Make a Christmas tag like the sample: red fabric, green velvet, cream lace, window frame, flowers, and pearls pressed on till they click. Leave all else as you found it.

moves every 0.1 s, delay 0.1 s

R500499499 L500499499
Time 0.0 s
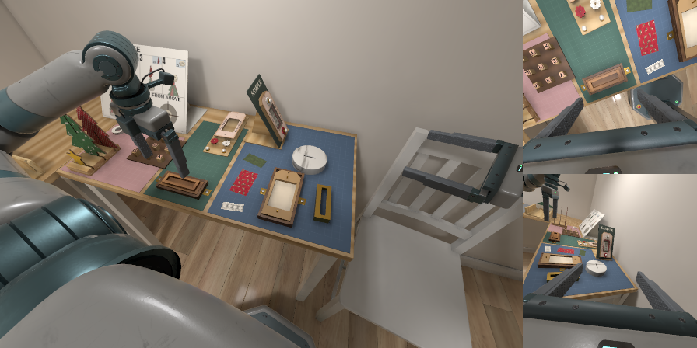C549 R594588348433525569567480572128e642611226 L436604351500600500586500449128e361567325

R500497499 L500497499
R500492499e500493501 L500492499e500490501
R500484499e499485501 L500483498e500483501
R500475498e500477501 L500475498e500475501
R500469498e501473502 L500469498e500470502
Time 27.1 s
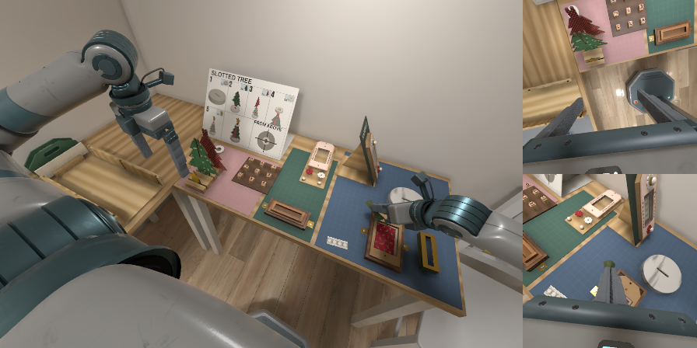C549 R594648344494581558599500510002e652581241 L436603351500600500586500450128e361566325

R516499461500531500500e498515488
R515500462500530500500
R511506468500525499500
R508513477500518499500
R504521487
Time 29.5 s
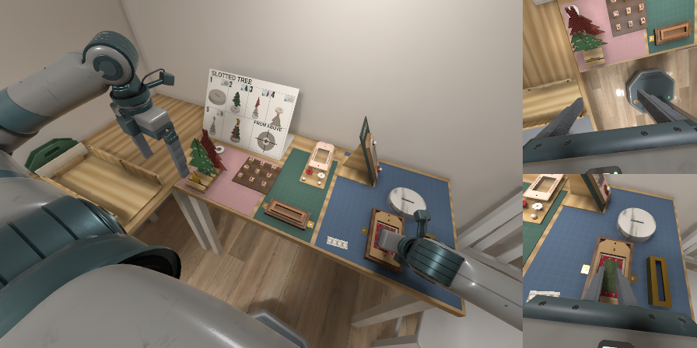C549 R601661327523580555592500462026e648597233 L436604351500600500586500449128e361566325

R500502498
hold
R500500498
R500496498
R500491498
R499483499
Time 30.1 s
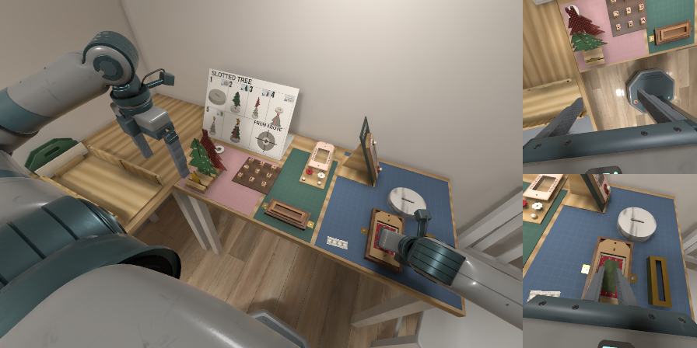C549 R601660327522581555592500462026e648597233 L436604351500600500586500450128e361566325

R497477499500498500500
R492474499500494499500
R487475499499487499497e508481503
R484482499499479499500e510477497
R482488499498474500500
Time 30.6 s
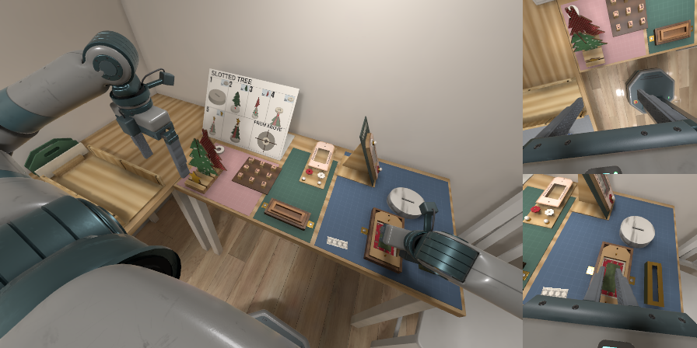C549 R598652327519581556595500468023e650592234 L436604351500600500586500449128e361566325

R481493498498471500500
R479496497498470500497
R478498498498469499500
R478499497498470499500e507479500
R478500497498470500500e506477504
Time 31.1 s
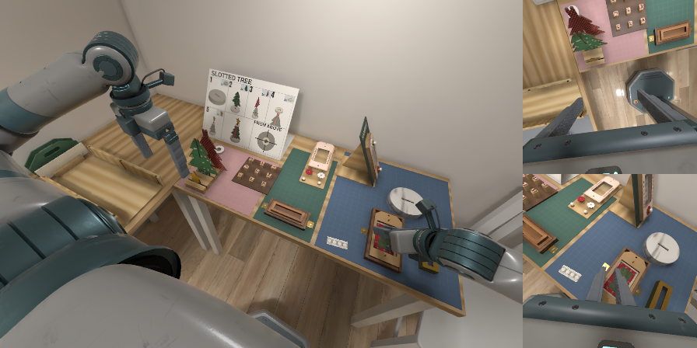C549 R589648327496583556599498511020e654583231 L436604351500600500586500449128e361566325

R478499496498470500497
R478500496498470500500
R477500495498470499500
R476500495498470499500
R476501494498470499500e497482523
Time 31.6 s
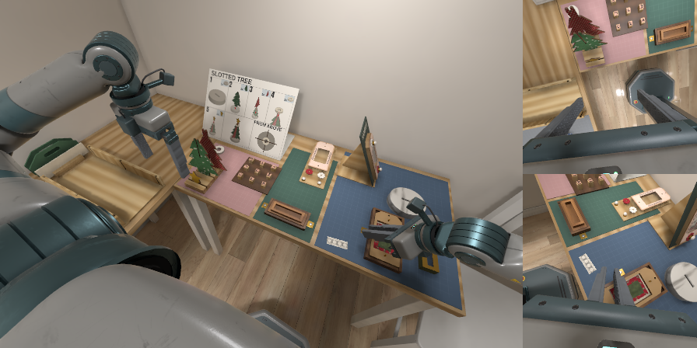C549 R579649325473585546584498554017e656574235 L436604351500600500586500450128e361566325

R477501494498469500500e496482525
R478502494498470500500e494484527
R480502494498470500500e492490527
R482504494498472499500e491495526
R485508494499477499500
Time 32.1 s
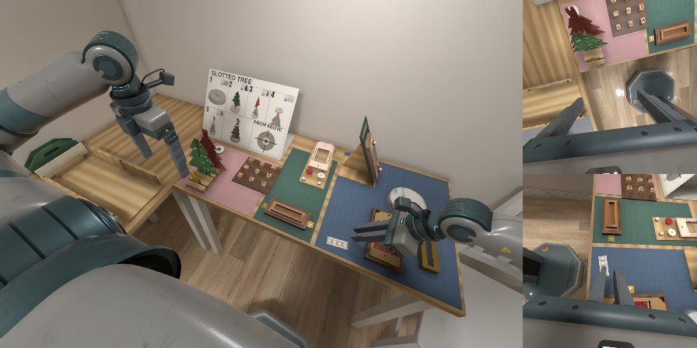C549 R569650323457586527551499586017e654567245 L436604351500600500586500450128e361566324

R489512495499484499500
R494516496
R498516498
hold
R500504499
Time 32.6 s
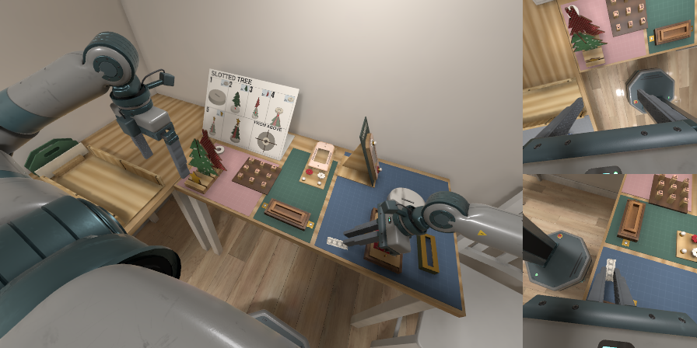C549 R565656322453587515530500595017e651570251 L436604351500600500586500450128e361567324

hold
hold
hold
R497503500501505501500
R493507501501511502500
R490512501501516502500
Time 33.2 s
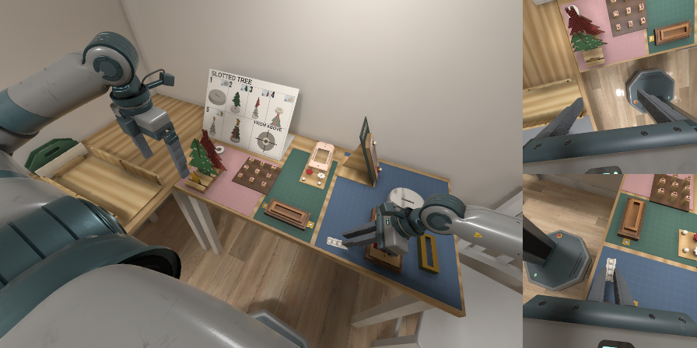C549 R565657322453587516531500595017e650571251 L436604351500600500586500450128e361567324

R489513501501518502500
R490512501501516502500e497515498
R493510501501511502500
R497509500501506501500
R499509499
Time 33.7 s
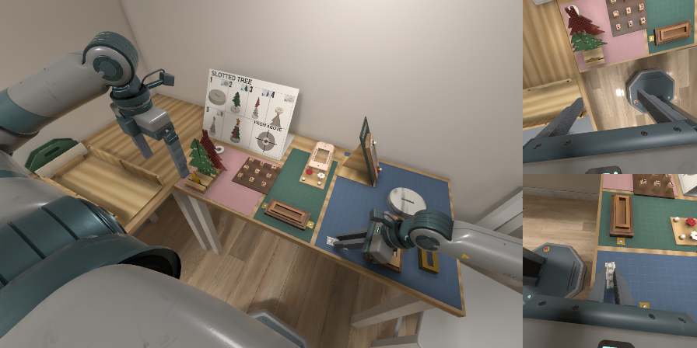C549 R560663323455585527552500585017e650577250 L436604351500600500586500449128e361567324

R500506499
hold
hold
R500501499500500500483
hold
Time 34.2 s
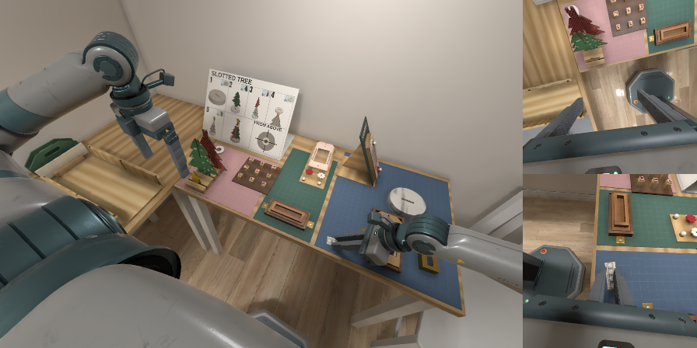C549 R560665323456585529554500584017e649579250 L436604351500600500586500449128e361567325

hold
R500502498
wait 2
R500497498
R500492498
R501484499
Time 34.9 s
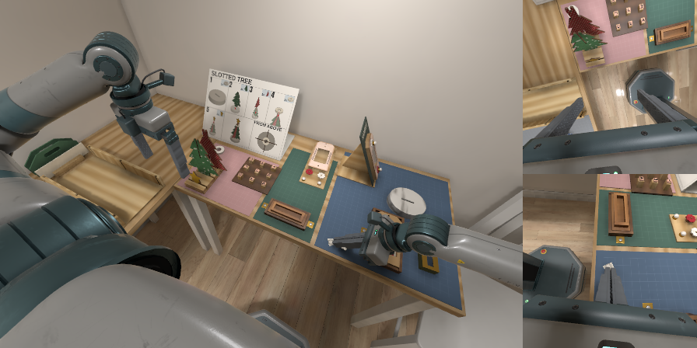C549 R560664323456585529554500584001e649579249 L436604351500600500586500449128e361567324

R502476499
R507468499500502500500
R513464500500506500500e509477492
R519470502500514500500
R523480503500523500500
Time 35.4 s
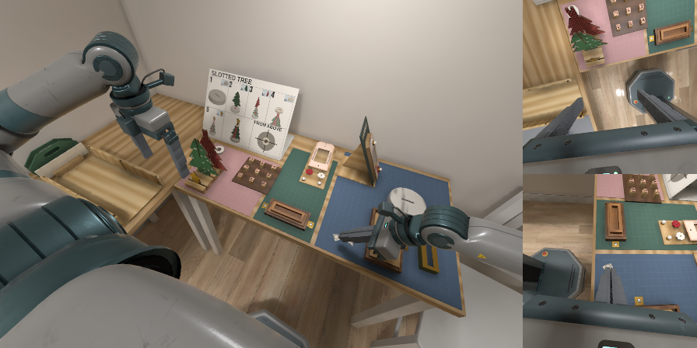C549 R563652323457585531558500581001e652573248 L436604351500600500586500449128e361567324

R526489503500529500500
R529494503500532500500
R532497503500532500500
R534498503500532500500e502512484
R535499503500532500500e501511488
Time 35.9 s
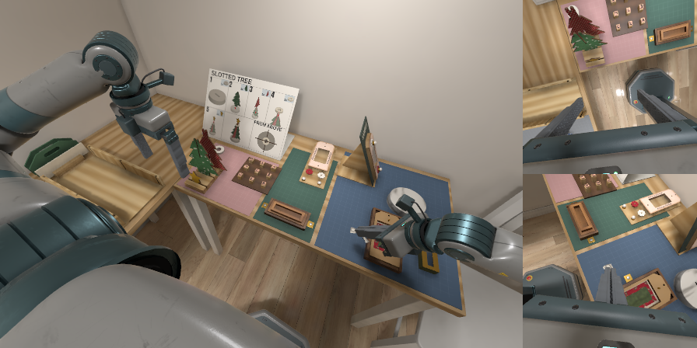C549 R575648325474585546587500549001e654575239 L436604351500600500586500450128e361566325

R535499502500532500500e499512491
R535500501500532500500e498513494
R535499501501532499500e497512498
R535499501501532499500
R534500500500531499500
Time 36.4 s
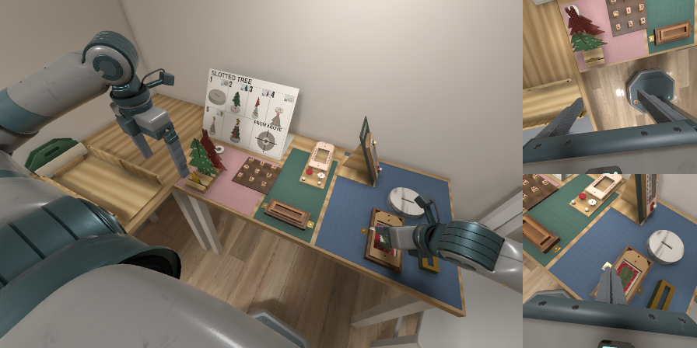C549 R591648327499585552600500502001e654580235 L436604351500600500586500450128e361566325

R528505500500526500500
R522510499500520500500
R513519499
R506524498500505499500
R501525499e496512500
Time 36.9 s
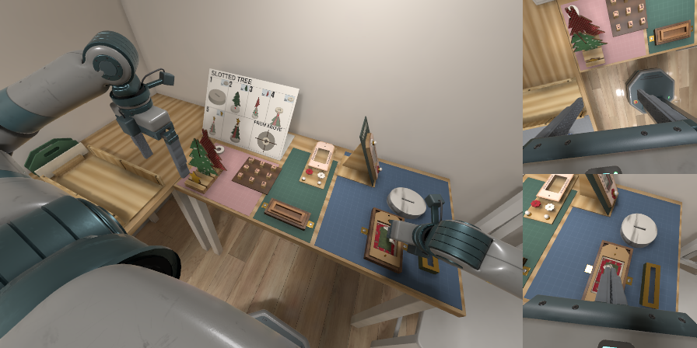C549 R601653327515585550595501470001e652586235 L436604351500600500586500450128e361566324

R500520499
R500515499
R500511499
R500507499
hold
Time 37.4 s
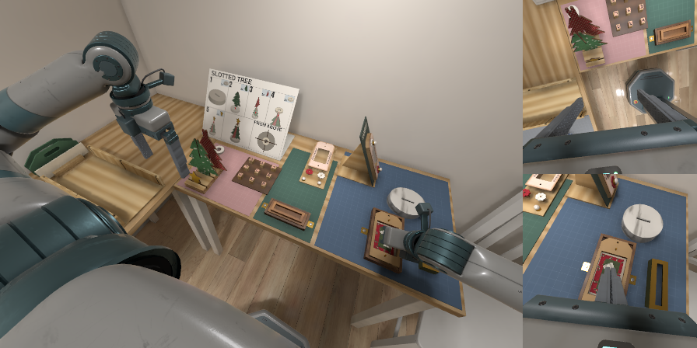C549 R601661327516585550595500470001e651590235 L436604351500600500586500449128e361567324

hold
hold
R500496499
R500491499500502501500
R500490499500508501500
R500492498500515500500
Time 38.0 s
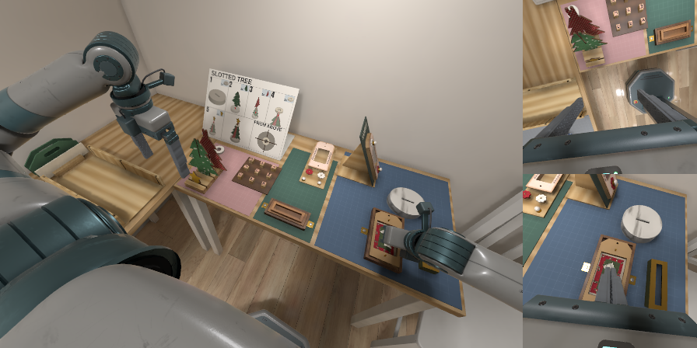C549 R601659327516585550595500468001e651590235 L436604351500600500586500450128e361566324

R500496498500520500500e489510521
R501498498500522500500
R502499499500521499500
R501499498500518499500
R500499498500512499500
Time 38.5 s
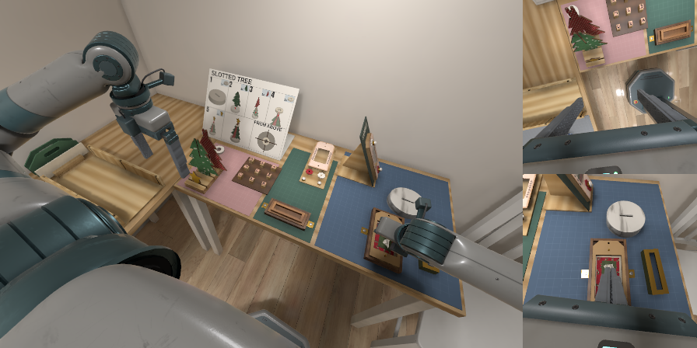C549 R601658327530585543582500442001e646594242 L436604351500600500586500450128e361566324

hold
hold
hold
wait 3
R501503500
R501506500
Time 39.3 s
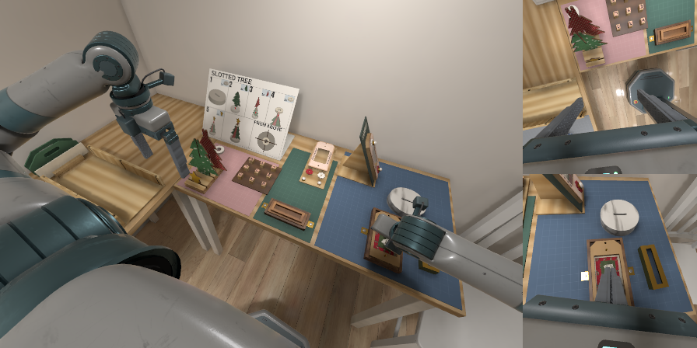C549 R601658327534585540577500436001e644596246 L436604351500600500586500449128e361566324

R501509499
R500508499
R500505499
hold
hold
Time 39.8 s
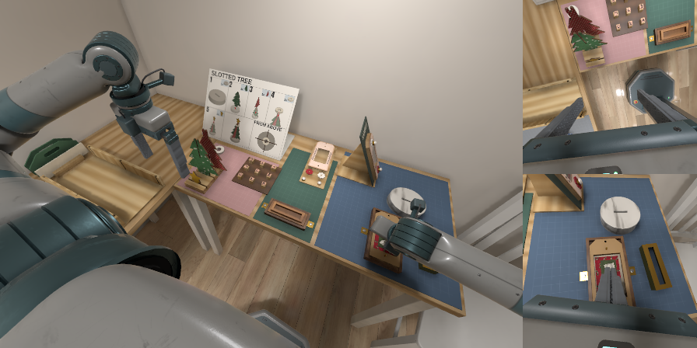C549 R602661327534585540577500436001e644598245 L436604351500600500586500450128e361566325

R500502499500500501500
hold
hold
R500499499500500500500
hold
hold
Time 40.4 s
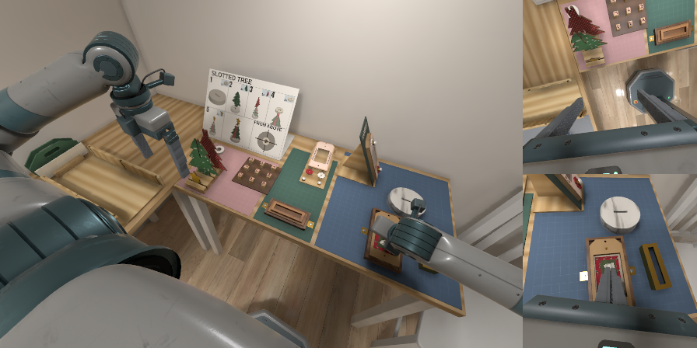C549 R602661327534585540577500436001e644598245 L436604351500600500586500450128e361566325

hold
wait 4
R500499499500500500518
R500501499
R500502499
R501503498
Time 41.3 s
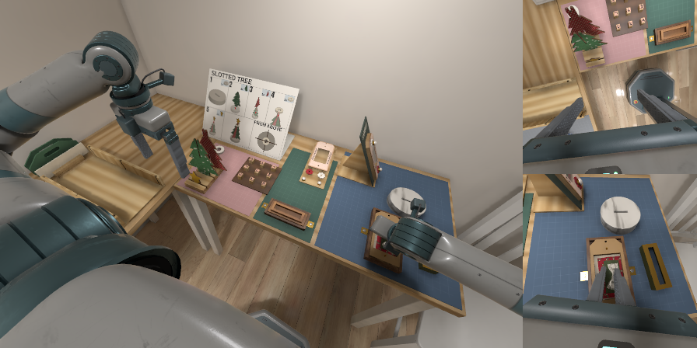C549 R601661327534585540577500436019e643598245 L436604351500600500586500449128e361566324

R501503498500500501497
R501503498500500501490
hold
R500503499500500500510
hold
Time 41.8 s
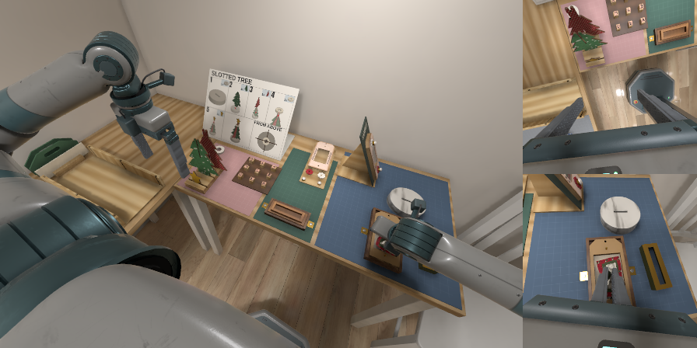C549 R602661327533585540577500436009e644598245 L436604351500600500586500449128e361566325

R500502499
hold
R501499498
R501495498
R500488499
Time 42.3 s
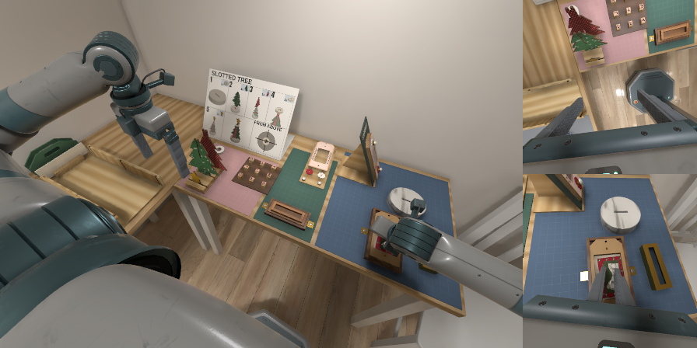C549 R601661327534585540577500436019e644598245 L436604351500600500586500450128e361566325

R499479501500500500507
R495472511500499500500
R491469525501498500511
R484475541501496500500e488487538
R480484553502495499510
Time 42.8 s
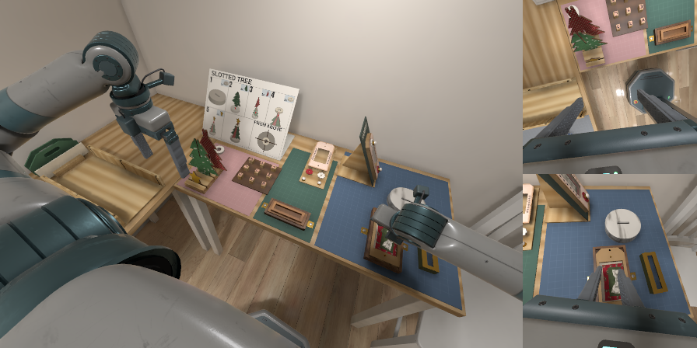C549 R599651333533585541578500437037e643595249 L436604351500600500586500449128e361566325

R477493560502494499500
R476497562502494499511
R476498562502494499500
R476499562502494499510
R476499562502494499500e466493542
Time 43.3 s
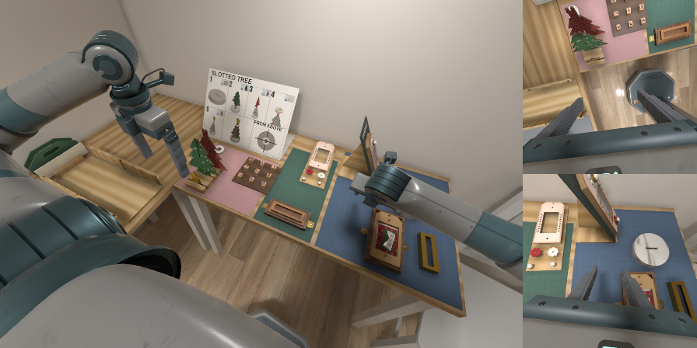C549 R589648359531584545583500444068e632592269 L436603351500600500586500450128e361566324

R476498563503494499511
R476498563503494499500
R476499562503494499511
R476498562503494499500
R476498562503494499505
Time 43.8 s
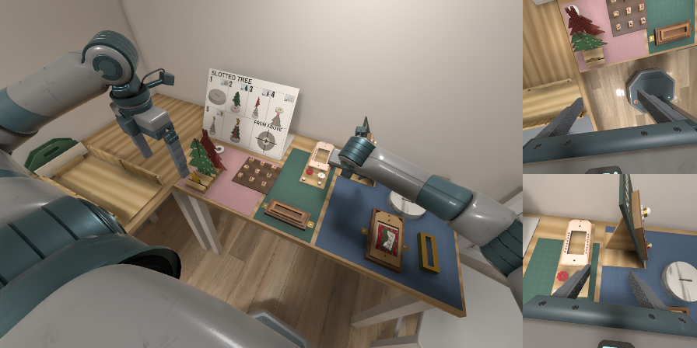C549 R577648390527582550588500452090e612589290 L436604351500600500586500450128e361566324

R476498562503494499500
R476498562503494499500
R478501556503494500500
R482505547502495500500
R488511532502497500500
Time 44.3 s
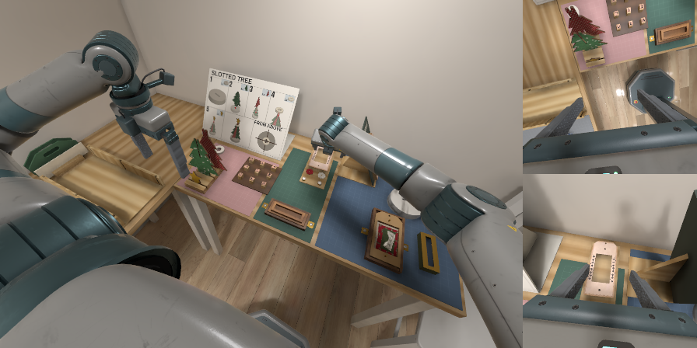C549 R568648414524581554591500459095e593585301 L436604351500600500586500450128e361566324

R494516516
R499516504
R501510499
hold
hold
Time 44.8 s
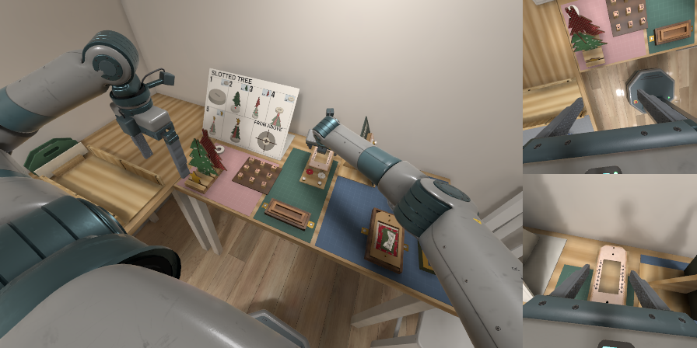C549 R566654421523580555592500461095e581586305 L436603351500600500586500449128e361566324

R499498497500500500495
R496496491
R493492481500500500488
R491488466
R492485453500500500489
